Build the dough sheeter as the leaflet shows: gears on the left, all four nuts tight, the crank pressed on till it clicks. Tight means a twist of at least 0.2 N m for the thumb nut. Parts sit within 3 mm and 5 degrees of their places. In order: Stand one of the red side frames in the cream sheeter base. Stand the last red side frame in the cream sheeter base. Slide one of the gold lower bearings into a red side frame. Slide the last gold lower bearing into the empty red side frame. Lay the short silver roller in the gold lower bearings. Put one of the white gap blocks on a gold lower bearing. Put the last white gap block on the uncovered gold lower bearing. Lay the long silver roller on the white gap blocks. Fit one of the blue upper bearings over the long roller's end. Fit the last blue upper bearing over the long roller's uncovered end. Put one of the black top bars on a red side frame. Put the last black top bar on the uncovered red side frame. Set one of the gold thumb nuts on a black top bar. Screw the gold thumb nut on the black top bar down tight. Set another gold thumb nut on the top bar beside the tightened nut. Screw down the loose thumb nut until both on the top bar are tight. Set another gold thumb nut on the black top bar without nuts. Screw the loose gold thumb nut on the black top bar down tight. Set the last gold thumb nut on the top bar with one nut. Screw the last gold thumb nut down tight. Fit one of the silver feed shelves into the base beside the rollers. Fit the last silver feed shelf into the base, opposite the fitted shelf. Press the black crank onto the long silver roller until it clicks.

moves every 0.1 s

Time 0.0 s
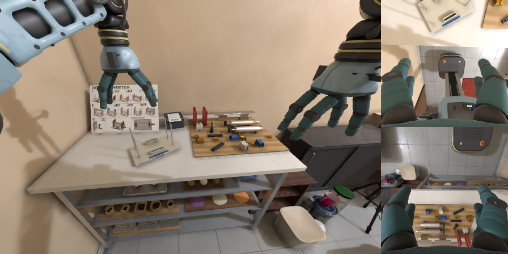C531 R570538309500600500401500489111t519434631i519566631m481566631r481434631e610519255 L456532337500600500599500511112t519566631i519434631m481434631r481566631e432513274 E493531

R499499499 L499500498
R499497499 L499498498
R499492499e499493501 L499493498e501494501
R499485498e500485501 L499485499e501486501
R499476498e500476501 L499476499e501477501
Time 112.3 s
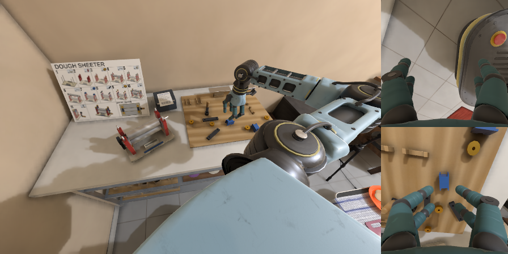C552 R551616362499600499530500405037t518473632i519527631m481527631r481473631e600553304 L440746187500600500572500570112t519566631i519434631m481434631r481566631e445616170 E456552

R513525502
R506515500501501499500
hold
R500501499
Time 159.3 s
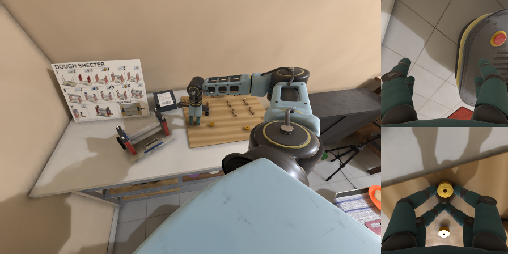C552 R506633363500600500510500599022t519482630i519521630m481506631r481493630e573557333 L440746186500600500572500570112t519566631i519434631m481434631r481566631e445617170 E456552

R500497499t500523489i500466482m500468477r500532477
R499484498501498500500r500531478
R496469497501495500500i500467482
R491457494500489500500
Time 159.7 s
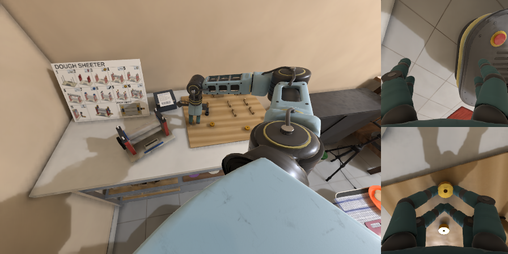C552 R505630363500600500509500600018t519484630i519519630m481504630r481495630e573557333 L440746186500600500572500570112t519566631i519434631m481434631r481566631e445617170 E456552

R485452491500483500500
R478453488500478500500
R472457485500475500500e484492510
R467462483500474500500e478492513
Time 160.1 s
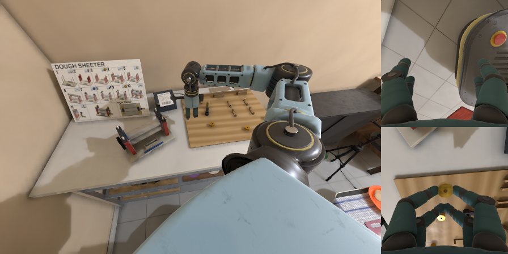C552 R500617360499600500492500600018t519484630i519519630m481504630r481495630e571555334 L440746186500600500572500570112t519566631i519434631m481434631r481566631e445617170 E456552

R463465481500474500500
R461468480500475500500
R460469479499475500500
R461471479499476500500
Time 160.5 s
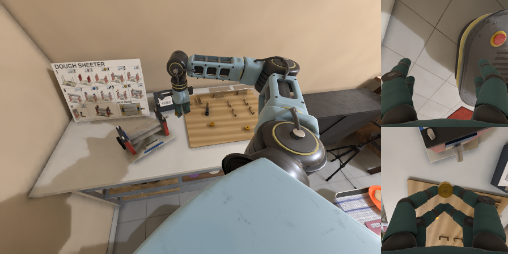C552 R487605354500600500461500592018t519484629i519519630m481504630r481495630e562552338 L440746187500600500572500570112t519566631i519434631m481434631r481566631e445617170 E456552

R464472480500477500500
R469476483500482500500
R476481486500487500500
R485488491500492500500
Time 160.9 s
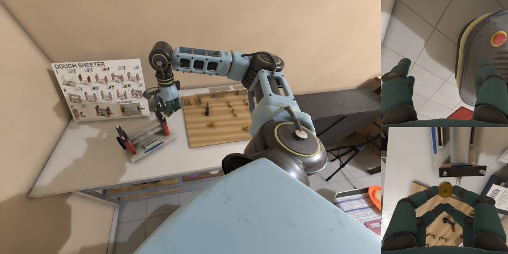C552 R477597349500600500442501582018t519484629i519519630m481504630r481495630e553551341 L440746186500600500572500570112t519566631i519434631m481434631r481566631e446617170 E456552

hold
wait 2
R500499499
hold
hold
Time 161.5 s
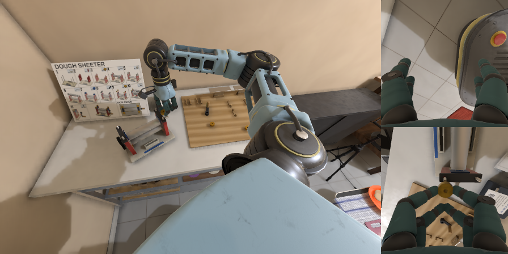C552 R475596348500600500439500579018t519484629i519519630m481504630r481495630e550550342 L440746186500600500572500570112t519566631i519434631m481434631r481566631e446616170 E456552

R499501498
R498503497
R497504495
R496504495500500501500
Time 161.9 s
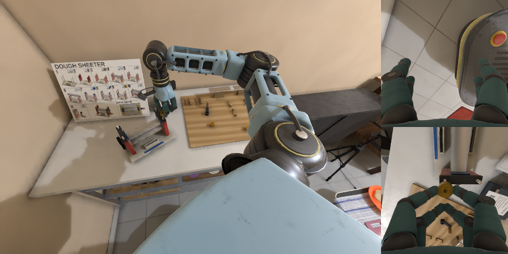C552 R474597347500600500439500580018t519484629i519519630m481504630r481495630e550550342 L440746186500600500572500570112t519566631i519434631m481434631r481566631e446616170 E456552

R496504495
R497505496
R499506497t500520491i500466481
R500506498
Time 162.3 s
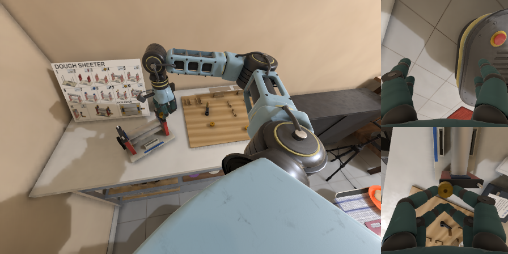C552 R473599346499600500439500580018t519484630i519519630m481504630r481495630e549551342 L440746186500600500572500570112t519566631i519434631m481434631r481566631e446616170 E456552

R500506499
R500505499
R500505499
R501505499
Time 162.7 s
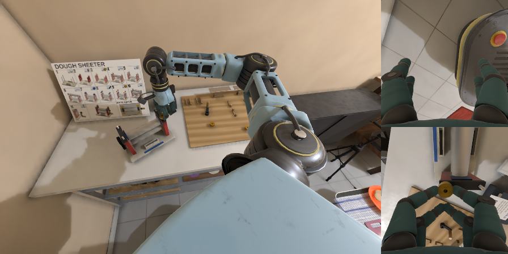C552 R473600346499600500439500580018t519484630i519519630m481504630r481495630e549552342 L440746186500600500572500570112t519566631i519434631m481434631r481566631e446616170 E456552

R501506499
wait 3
Rt500517493i500470485m500473482r500527482
Rt500507498i500487496m500488494r500512494
Rt500499500i500501500m500501500r500499500
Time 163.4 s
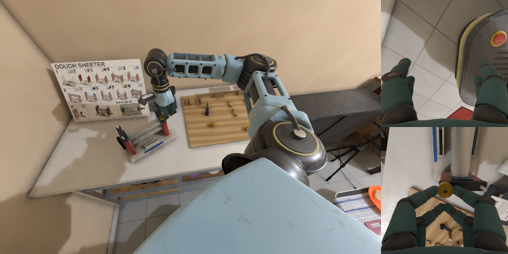C552 R473602346499600500439500580019t519484630i519519630m481505630r481494630e550552342 L440746187500600500572500570112t519566631i519434631m481434631r481566631e445617170 E456552

Rt500497500i500503500m500503500r500497500
Rt500496500i500504500m500504500r500496500
Rt500491500i500508500m500516500r500485500
Rt500492501m500516501r500485501
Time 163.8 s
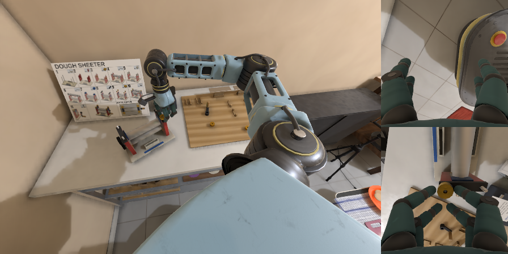C552 R473602346499600500439500580030t519478630i519524630m481511631r481488630e550552342 L440746186500600500572500570112t519566631i519434631m481434631r481566631e446616170 E456552

Rt500498501i500502501
Ri500497500
R506497504i500496500m500503500
R513494510t500503500i500497500m500499500r500501500
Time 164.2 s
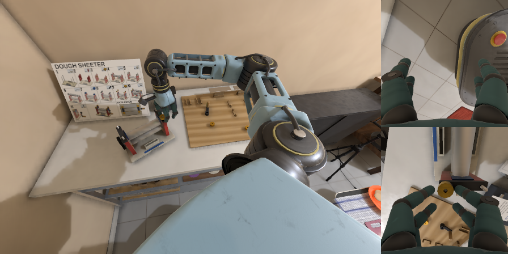C552 R474602347499600500439500580032t519476631i519525631m481523631r481477631e550552342 L440746186500600500572500570112t519566631i519434631m481434631r481566631e446616170 E456552

R518494518i500496500m500494499r500505499
R517495520i500499500m500499500r500501500
R478497493i500498500e477496503
R430498455e431497507
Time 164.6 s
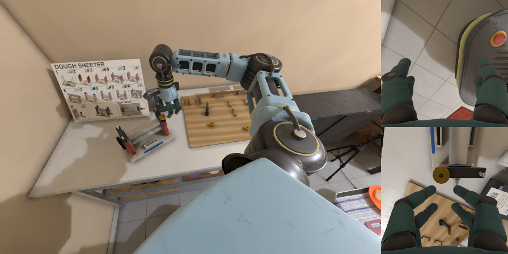C552 R474600350499600499439500580028t519478631i519523631m481521631r481479631e552552341 L439746186500600500572500570112t519566631i519434631m481434631r481566631e445617170 E456552

R424499437e425496505
R453499444
R518500490t500501500
R577500541
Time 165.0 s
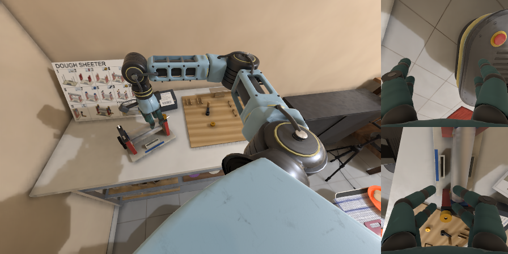C552 R464600338500600500439500579027t519478631i519522631m481522631r481477631e538551343 L441746187500600500572500570112t519566631i519434631m481434631r481566631e447616170 E456552

R583500562
R551501554
R484501507
R424499458i500499500e425497507
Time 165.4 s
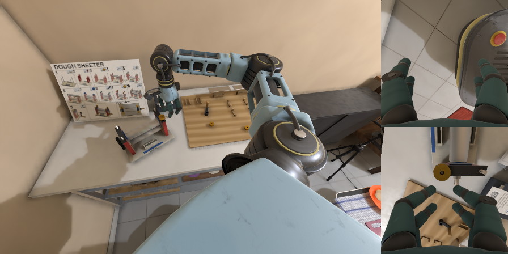C552 R474601350499600499439500580028t519478631i519522631m481523631r481478631e552552341 L439745186500600500572501570112t519566631i519434631m481434631r481566631e444616169 E456552

R420499435
R452498442
R519499490
R578499541
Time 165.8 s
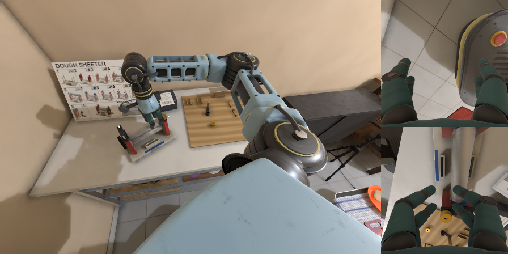C552 R461600336500600500439500579028t519478631i519522631m481523631r481477631e538551343 L441746187500600500572500570112t519566631i519434631m481434631r481566631e447616170 E456552

R583500563
R551501554
R483501507e479498503
R424499457e426497508
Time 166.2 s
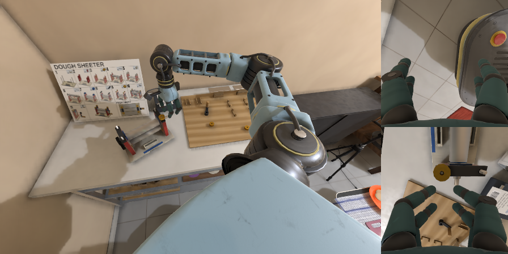C552 R474601350499600499439500580028t519478631i519523631m481523631r481478631e552552341 L439745186500600500572500570112t519566631i519434631m481434631r481566631e444616169 E456552

R420499435e423497506
R453499442
R520499490
R578500541
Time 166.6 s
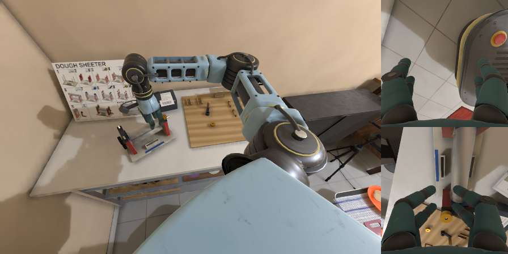C552 R464601337500600500439500579028t519478631i519523631m481523631r481477631e538551343 L441746187500600500572500570112t519566631i519434631m481434631r481566631e447617171 E456552

R583500563
R551501555
R483500507
R424499458e426497507
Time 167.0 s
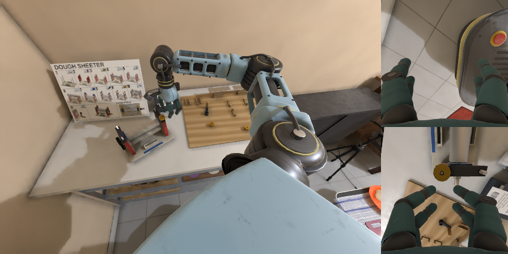C552 R474601350499600499439500580028t519478631i519523631m481523631r481478631e552552341 L439746186500600500572501570112t519566631i519434631m481434631r481566631e444617170 E456552

R420499436
R453499443
R520499490
R578499541
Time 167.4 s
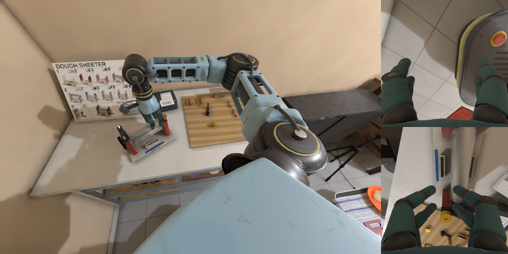C552 R464601337500600500439500579028t519478631i519523631m481523631r481477631e538552343 L441747187500600500572500570112t519566631i519434631m481434631r481566631e447617171 E456552

R583500562
R551501554
R483501507
R424499458e426499509
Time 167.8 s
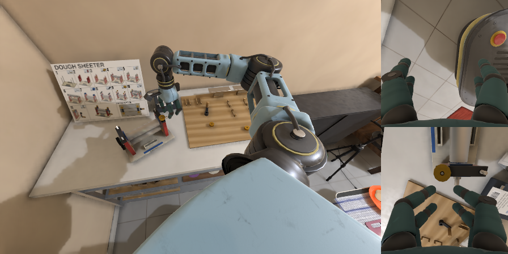C552 R474601350499600499439500580028t519478631i519523631m481523631r481478631e552552341 L439746186500600500572501570112t519566631i519434631m481434631r481566631e444617170 E456552

R420499436e423496505
R453498443
R520499491
R578499541t500498500i500501500m500501500r500500499
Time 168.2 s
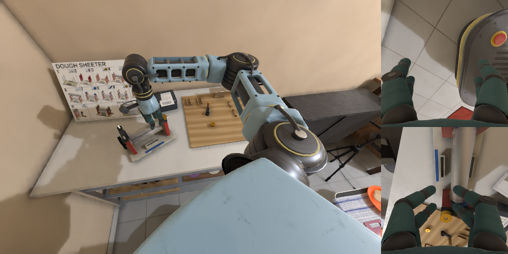C552 R461601336500600500439500579028t519478631i519523631m481523631r481477631e538551343 L441746187500600500572500570112t519566631i519434631m481434631r481566631e447617171 E456552

R580500555t500498500r500499500
R547501540m500499499
R507502512
R482501493i500499500
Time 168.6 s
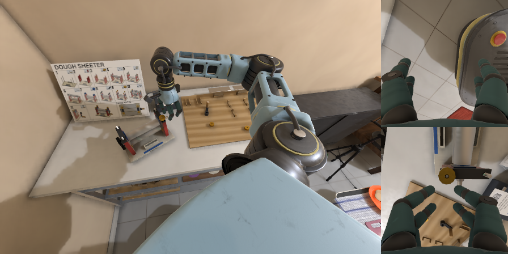C552 R477602349499600499439500580032t519476631i519524631m481524631r481476631e553552341 L439746186500600500572500570112t519566631i519434631m481434631r481566631e445617170 E456552

R480501488
hold
hold
hold
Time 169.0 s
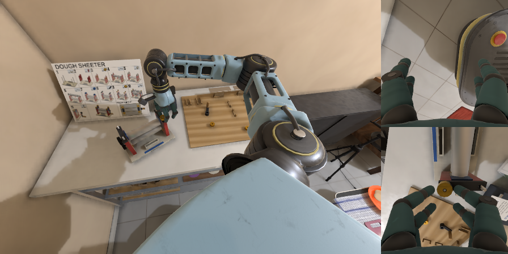C552 R473602346499600500439500580032t519476631i519524631m481524631r481476631e550552342 L440746186500600500572500570112t519566631i519434631m481434631r481566631e446617170 E456552

hold
hold
R512498513t500502499i500497499m500498499r500503499
R516498520t500507498i500490497m500491498r500510497
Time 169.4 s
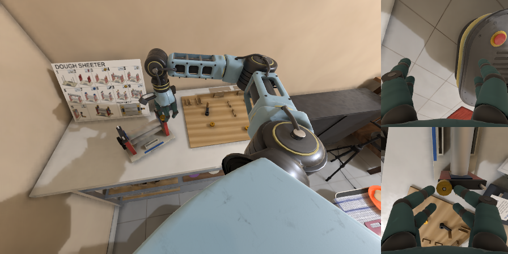C552 R475602348499600500439500579029t519477631i519523631m481523630r481477631e550552342 L440746186500600500572500570112t519566631i519434631m481434631r481566631e446617170 E456552

R479497493t500503499i500495499m500496499r500505499
R435498456t500507498i500489497m500490497r500510497e434498506
R432498439t500498501i500504501m500503501r500496501e431496503
R463499452r500495502
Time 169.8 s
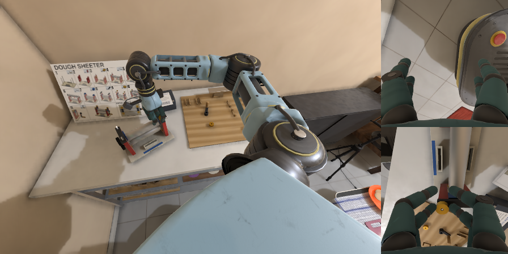C552 R462601341500600499439500579018t518481630i519515629m481516629r481477631e537552343 L439746186500600500572500570112t519566631i519434631m481434631r481566631e444617170 E456552

R528500502i500507502m500506502
R580500548
R579500563
R540501546
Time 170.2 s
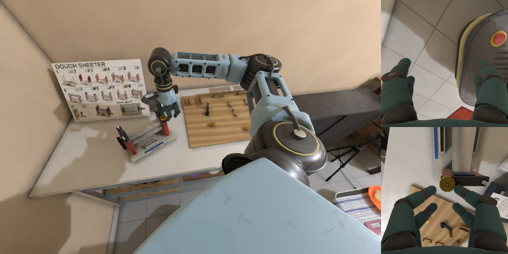C552 R478601349498600499439499580028t518479631i519523631m481523631r481478631e552552341 L440746186500600500572500570112t519566631i519434631m481434631r481566631e445617170 E456552

R469500496
R418499451e421499509
R424499434e426496504
R464499449e465497501
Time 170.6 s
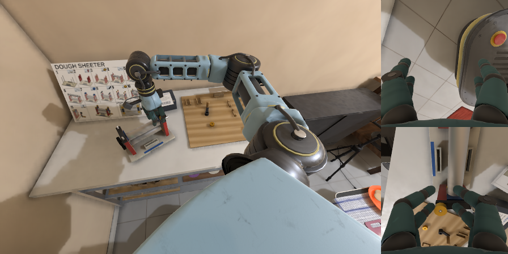C552 R460601339500600500439500579028t518478631i519523631m481523631r481475632e539552343 L440746187500600500572500570112t519566631i519434631m481434631r481566631e446617170 E456552

R532500501
R582500547
R578500563
R539500547
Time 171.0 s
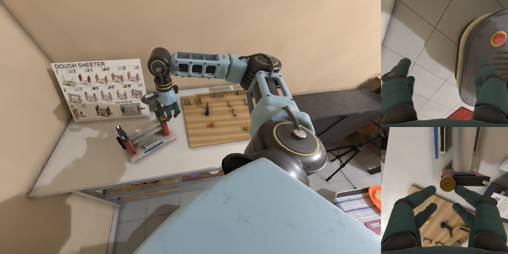C552 R476601347499600500439499580030t518478631i519525632m481523631r481478631e552552341 L440746186500600500572500570112t519566631i519434631m481434631r481566631e446616170 E456552

R469500496
R419499451e421498508
R424499434
R464499449
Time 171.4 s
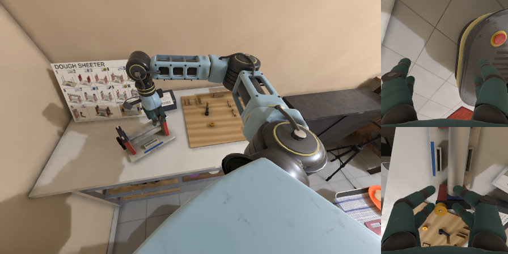C552 R460601339500600500439500579028t518478631i519523631m481523631r481475632e539552343 L440746186500600500572500570112t519566631i519434631m481434631r481566631e446617170 E456552

R532499501
R581500546t500498500i500502500m500501500r500500499
R574500554
R539501534i500501500
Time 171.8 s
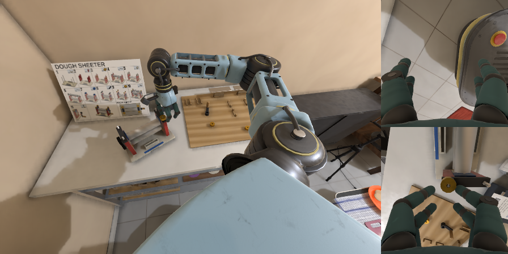C552 R475601346499600500439499580033t518477631i519526632m481524631r481477631e552552341 L440746186500600500572500570112t519566631i519434631m481434631r481566631e446617170 E456552

R499501507r500499500
R479501491500497498500
R479501490500483499500
R486500495500467500500
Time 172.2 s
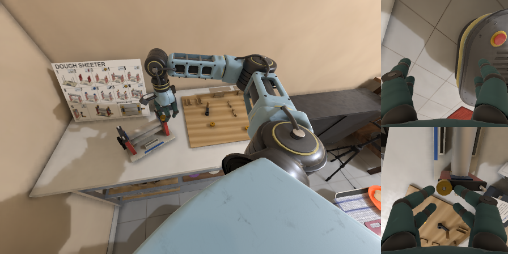C552 R473602347500600499433501574032t518476631i519524631m481524631r481476631e550553342 L440746187500600500572500570112t519566631i519434631m481434631r481566631e446617170 E456552

R492499501500453501500e490498503
R493499503500449500500e491497501
R495500503501461500500
R496500501
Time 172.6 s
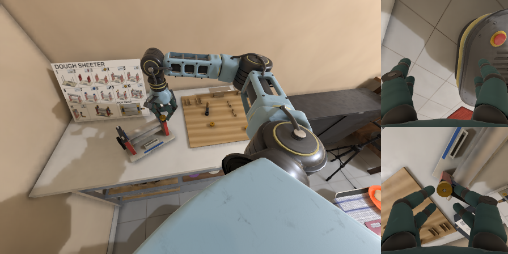C552 R471602348500600499407500538032t518476631i519524631m481524631r481476631e547552342 L440746186500600500572500570112t519566631i519434631m481434631r481566631e446617170 E456552

hold
hold
R501499499
hold
Rt500505500i500495500m500495500r500505500
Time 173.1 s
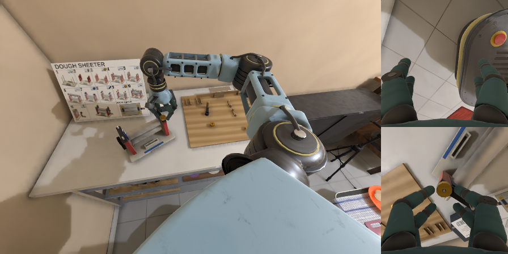C552 R471602348500600500405500530032t518476631i519524631m481524631r481476631e546552342 L440746186500600500572500570112t519566631i519434631m481434631r481566631e446617170 E456552

R501500499
R501501499t500505500i500495500m500495500
Rt500499500i500495500m500495500r500505500
Rt500499500i500499500m500495500
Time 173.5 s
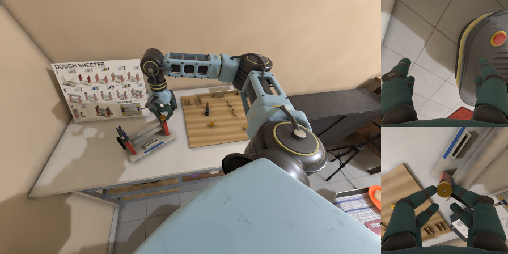C552 R471602348500600500405500530024t518480631i519520632m481518631r481482631e547552342 L440746186500600500572500570112t519566631i519434631m481434631r481566631e446617170 E456552

Rm500495500r500504500
Rm500495500r500505500
Rm500495500
Rm500495500r500504500
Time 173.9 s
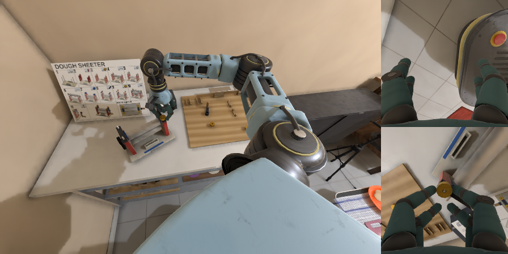C552 R471602348500600500405500530025t518479631i519520632m481512631r481487631e547552342 L440746186500600500572500570112t519566631i519434631m481434631r481566631e446617170 E456552

Rm500495500r500505500
R502500499500504500500m500495500
R505500498500522500500m500495500r500505500
R507500496500543500500m500496500r500505500
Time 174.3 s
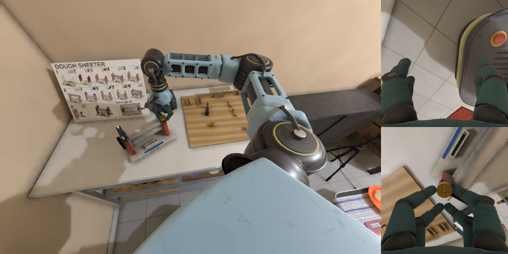C552 R471602348500600500409500541026t518479631i519521632m481506631r481492631e547552342 L440746186500600500572500570112t519566631i519434631m481434631r481566631e446617170 E456552

R509499494500559500500t500501500i500497499m500499500r500501500
R509499492500567500500t500510497i500484494m500487493r500513493
R507499490500570500500t500519492i500471486m500474483r500525484
R505499489500571500500t500523489i500464480m500468476r500532477e506499500
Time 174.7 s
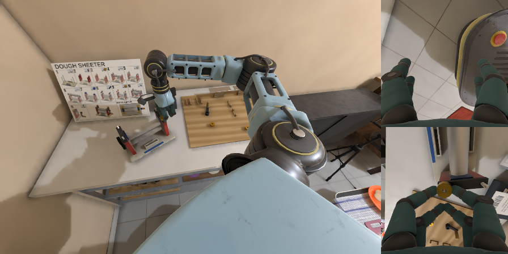C552 R474602346500600500457500590019t518483630i519518631m481504630r481494630e550553342 L440746186500600500572500570112t519566631i519434631m481434631r481566631e446617170 E456552

R503499488500571501500t500521490e504497499
R501499488500571501500t500521490m500469477
R499499488500571501500
R497499488499571500500
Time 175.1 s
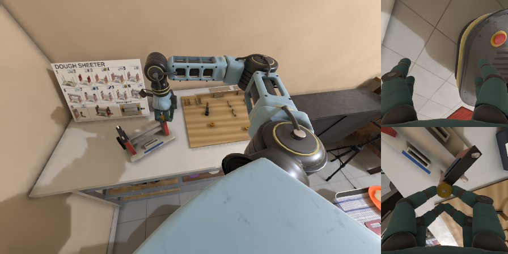C552 R474603342499600501532500595018t518483630i519517631m481504630r481495630e550552342 L440746186500600500572500570112t519566631i519434631m481434631r481566631e446617170 E456552

R495498489499571500500
R493499490500571500500
R492499492500572500500e490499502
R490499494500572500500e489498502
